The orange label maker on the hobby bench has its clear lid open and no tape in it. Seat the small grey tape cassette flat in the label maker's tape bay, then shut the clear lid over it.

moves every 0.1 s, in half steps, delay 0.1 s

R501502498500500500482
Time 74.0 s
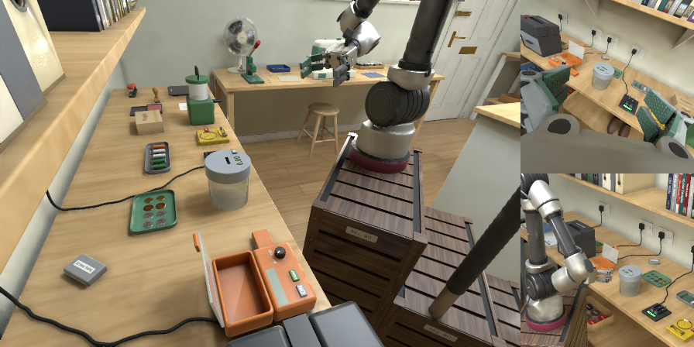C534 R547547449430534438434502575112

R489504495502496496500
R469510490505488494500
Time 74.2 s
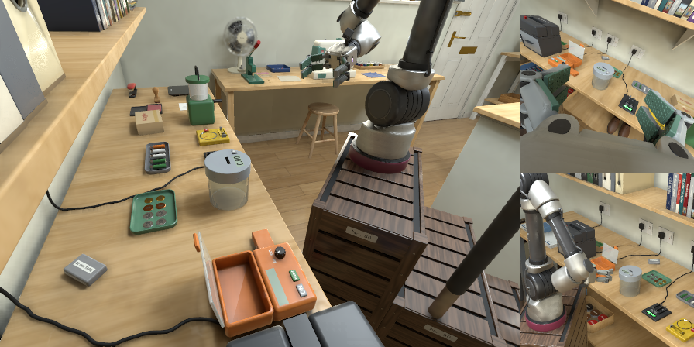C534 R547547449430535437434503575112

R440516481509480491500
R417518471510476492500
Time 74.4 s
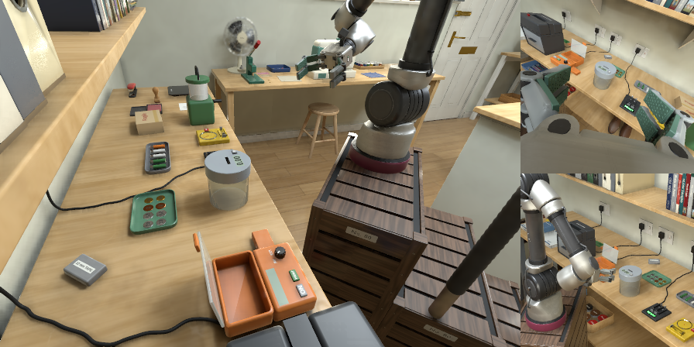C534 R543548448434537434430503572106

R402518459510476492500
R398516453509480495500
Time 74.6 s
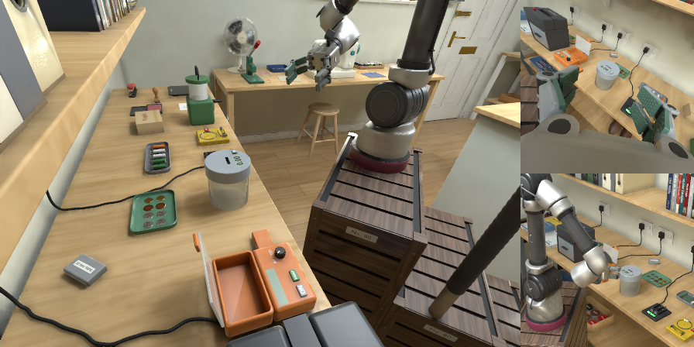C534 R532551443444543429423503563094

R399514447505486498500
R401512443504488500500
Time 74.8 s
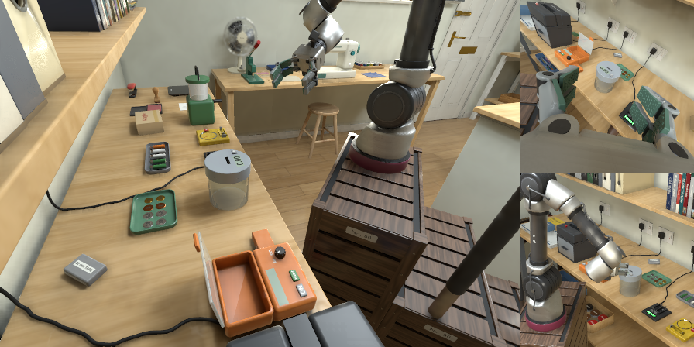C534 R522552438449545427419503558094

R405512439504490502500
R407512435502494501500
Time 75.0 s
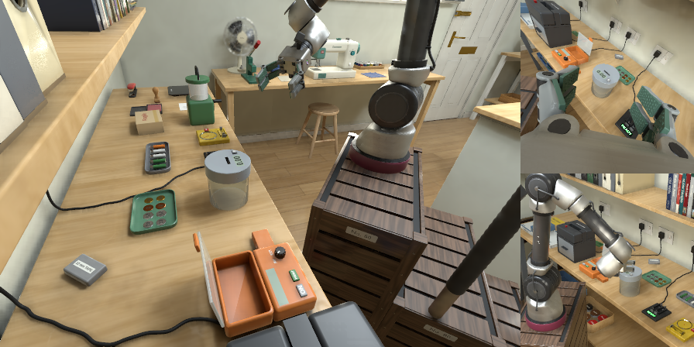C534 R512554432452547426416502555094

R408514431499496502500
R411518430
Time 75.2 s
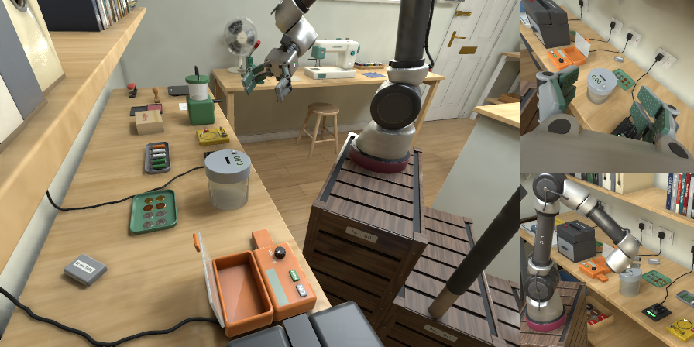C534 R503555425454547425415502553094

R414522429499498502500
R414522428497500501500
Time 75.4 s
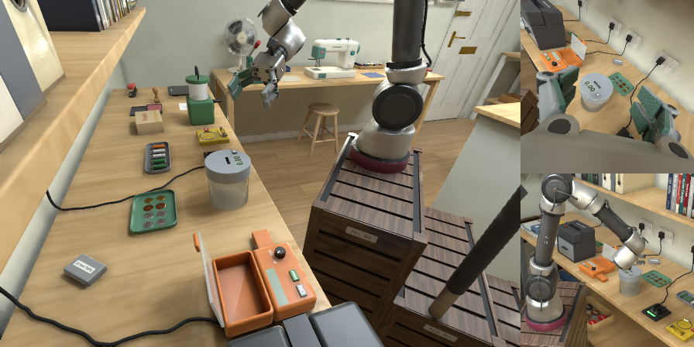C534 R496557419454547424415502553094

R414526428
R416530429497502501500
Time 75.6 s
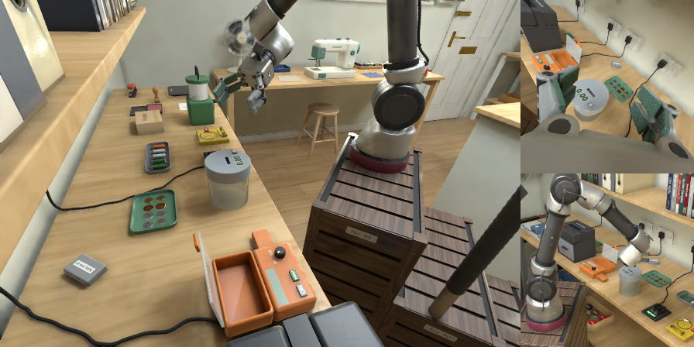C534 R485560410455546424415502552094

R418534429496502498500
R420538430496504498500
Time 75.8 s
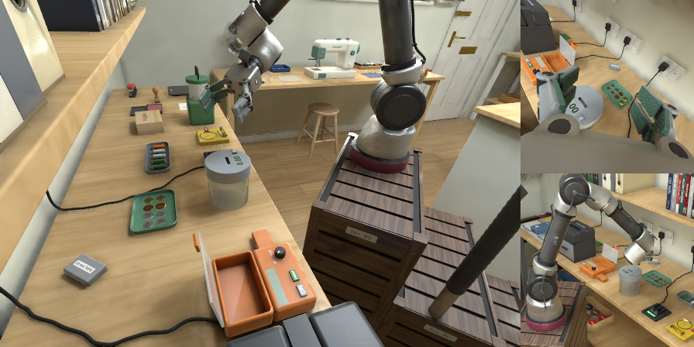C534 R479562405455546424415503552094

R422544431497504497500
R423550432497504497500
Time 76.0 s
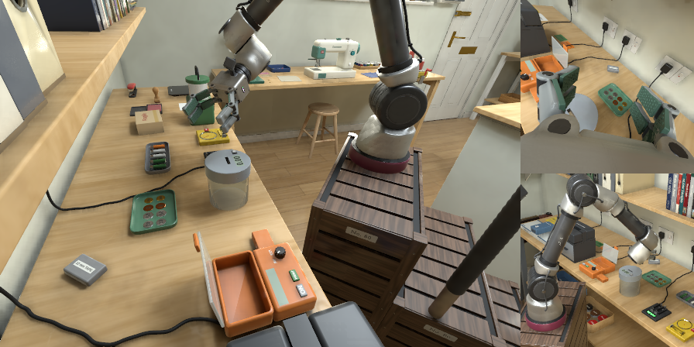C534 R471566397455546424415504553094

R425554433498504495500
R427558434500504496500
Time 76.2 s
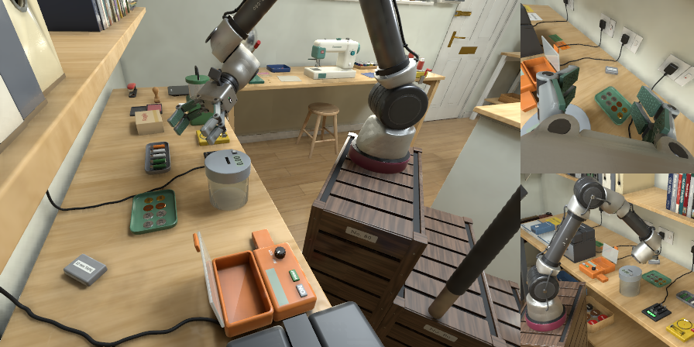C534 R464571391455546424416506553094

R429560434501502494500
R431562435501500494500
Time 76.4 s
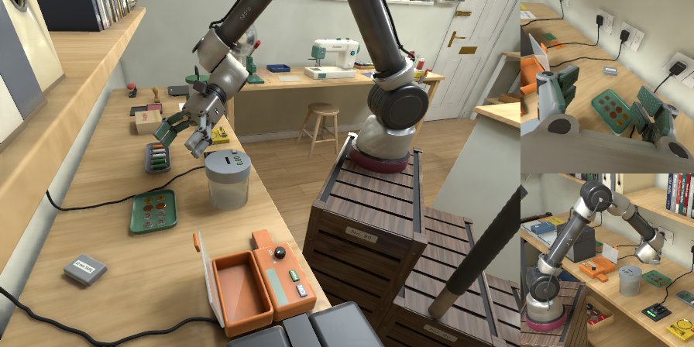C534 R456577384455547424416508554094

R431564435503500493500
R433564434505498494500
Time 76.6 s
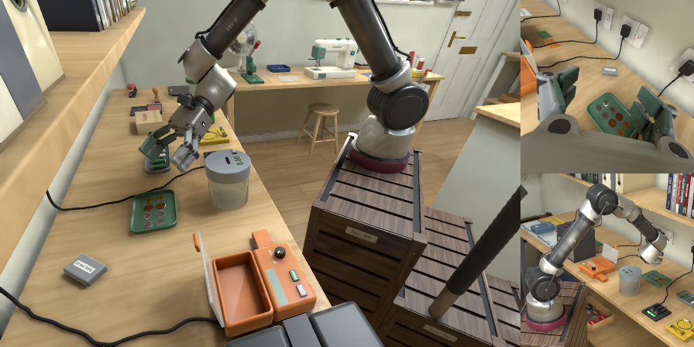C534 R448585375458550424416510554094

R438562430508494493500
R439560428510492493500
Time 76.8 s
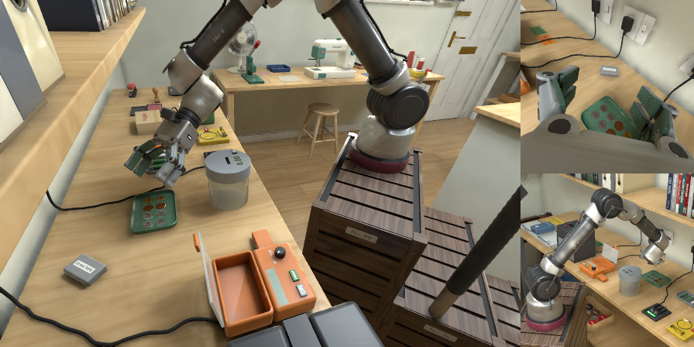C534 R443590370460552424416511552094

R437552421514490493500
R437544416520488496500
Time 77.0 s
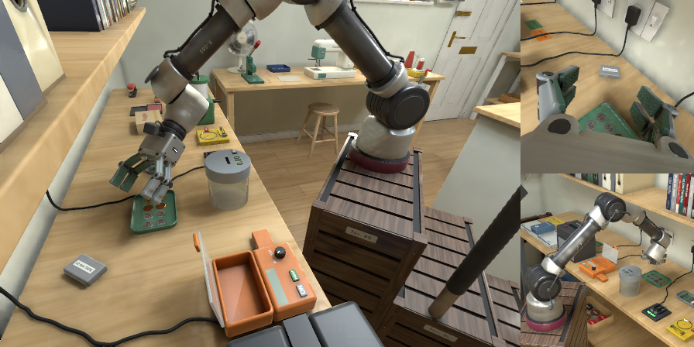C534 R437596362464555425414512550094

R439528413522488499500
R441514413522488504500
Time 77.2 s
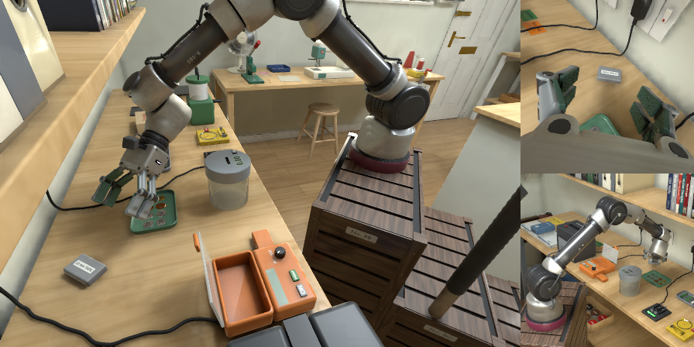C534 R431600353469561427412510546094

R450504422521492507500
R463502437516496508500
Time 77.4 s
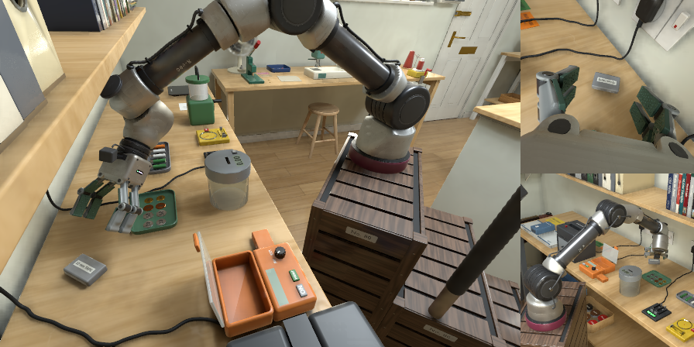C534 R424601343472567432409504542094

R477502459511498505500
R487504481
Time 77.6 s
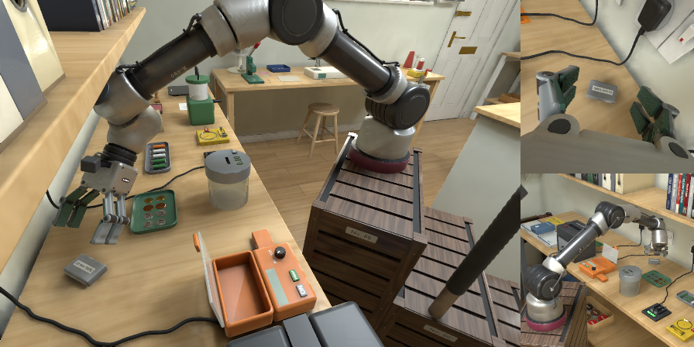C534 R422601339471569434409501541094

R495504496
R500502500499502502500
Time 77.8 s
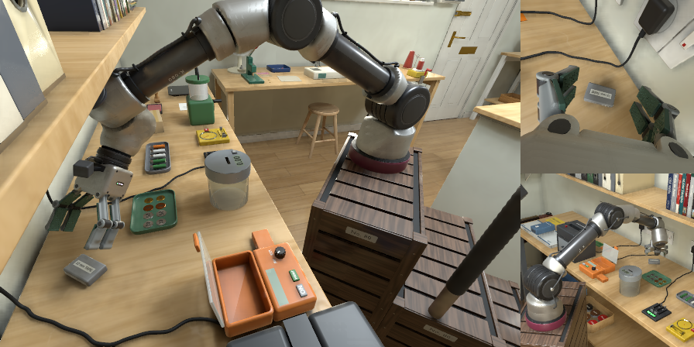C534 R421602337471570434409500540094

hold
hold
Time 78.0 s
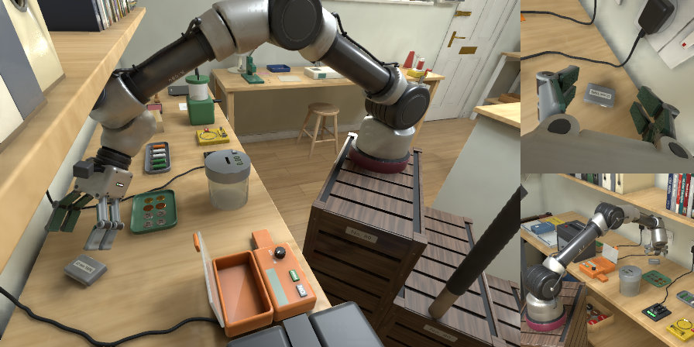C534 R421602337471570434409500541094

R502500501
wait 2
R504500502
hold
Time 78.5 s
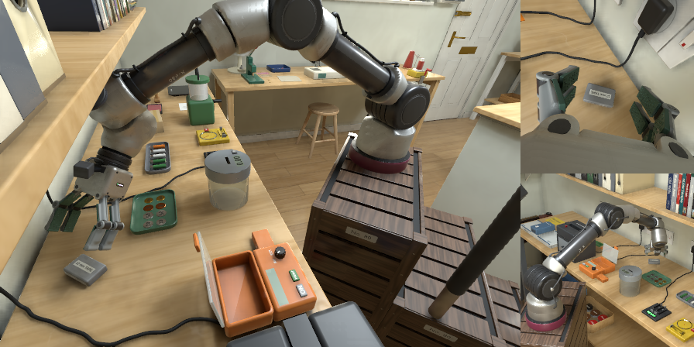C534 R421602337470570434409500541094

hold
R503504499
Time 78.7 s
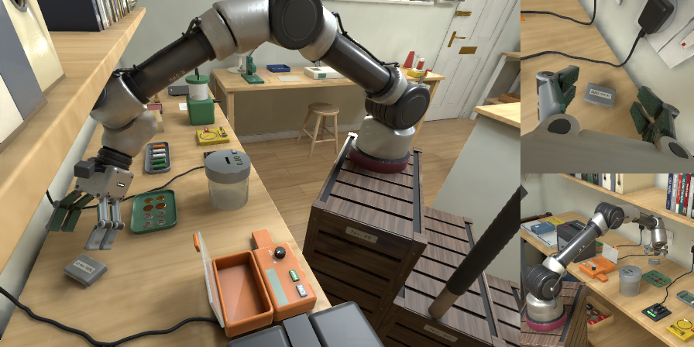C534 R421602337470570434409500541094

R502524492
R500546485
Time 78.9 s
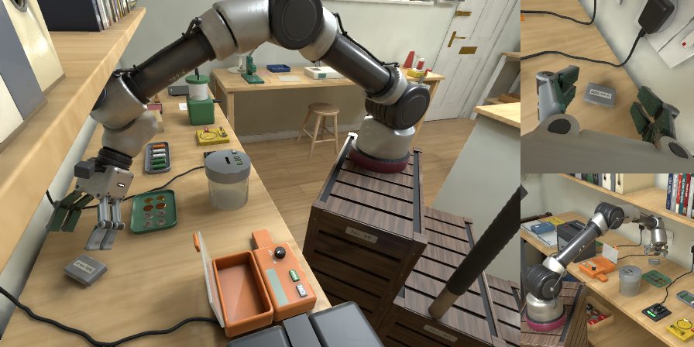C534 R421602337470570434409500541094

R497558479
R495552478
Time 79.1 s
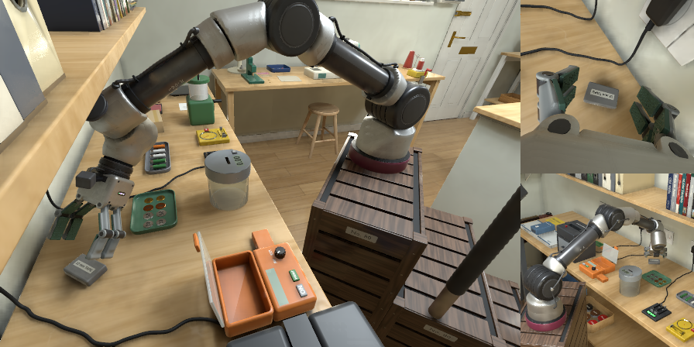C534 R421608335471570435409500541094

R495540482
R495526487
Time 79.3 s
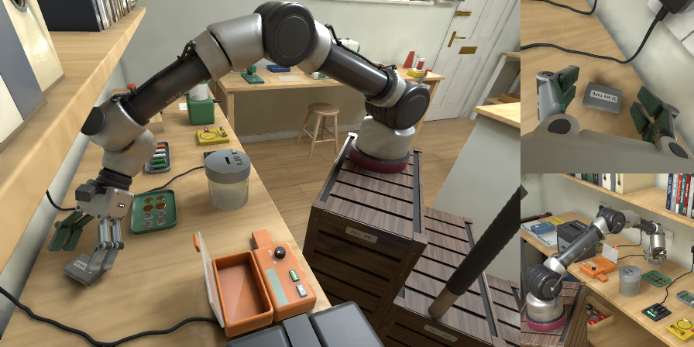C534 R420613333471570435409500541094

R499514493
hold
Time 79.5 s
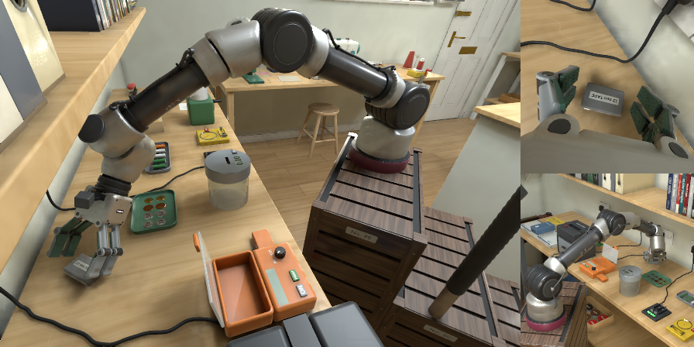C534 R419615332471570435409500541094

hold
R500500500500500500472
hold
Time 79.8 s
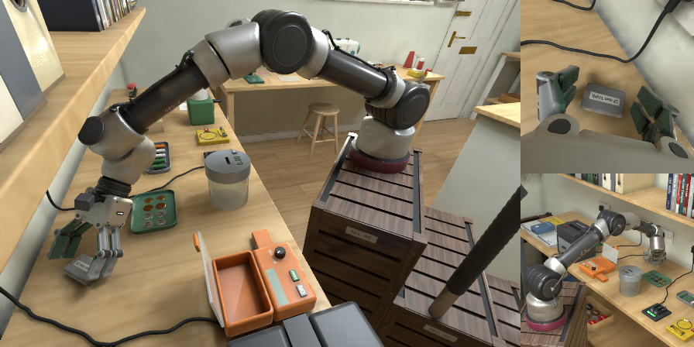C534 R420615332470570435409500541094

hold
hold
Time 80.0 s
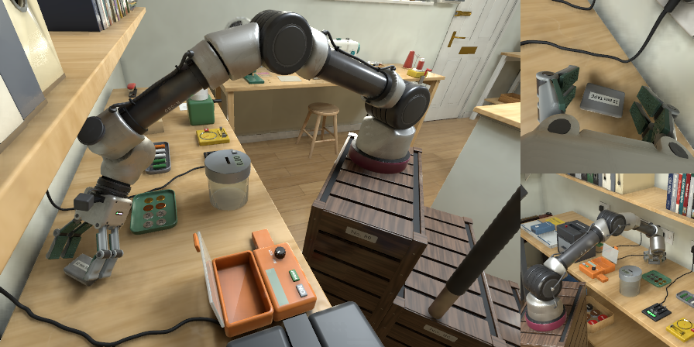C534 R419615332471570435409500541092

hold
hold
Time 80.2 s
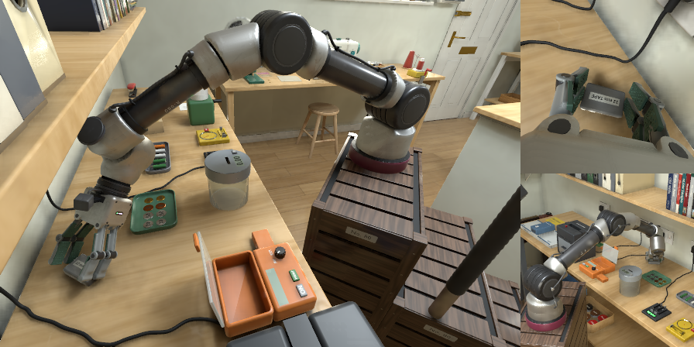C534 R419615332471570435409500541070

R505496498
R514480489500504500500
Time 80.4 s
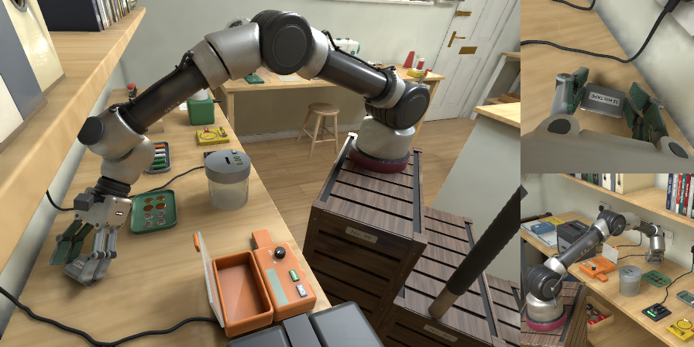C534 R419615332471570435409500541069

R529460476500508500500
R550446457498514499500
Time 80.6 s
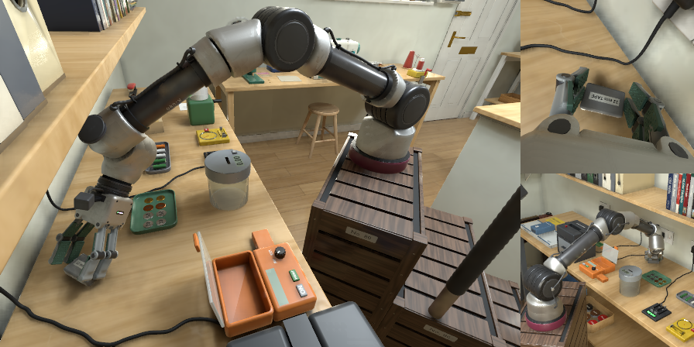C534 R421613330470570435410500543069

R570442444497518501500
R583442439497520501500
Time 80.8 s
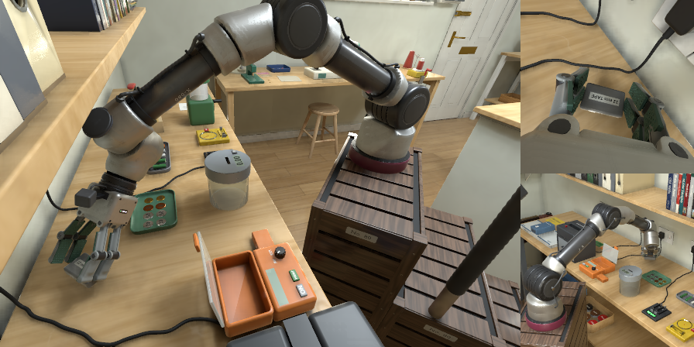C534 R428606324465569437413500549069

R588444443497518501500
R590444449497518501500
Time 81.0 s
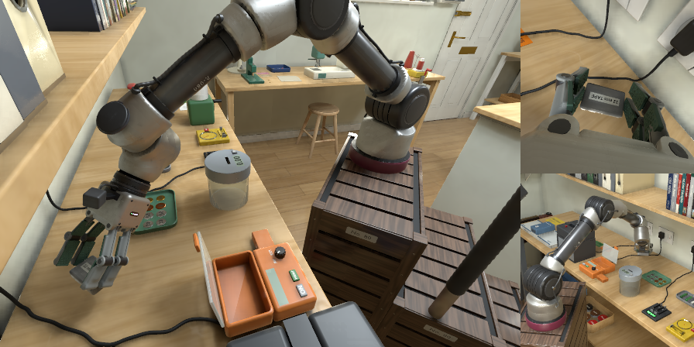C534 R435602320461568438416500554069

R593444455498516504500
R596442463498516504500
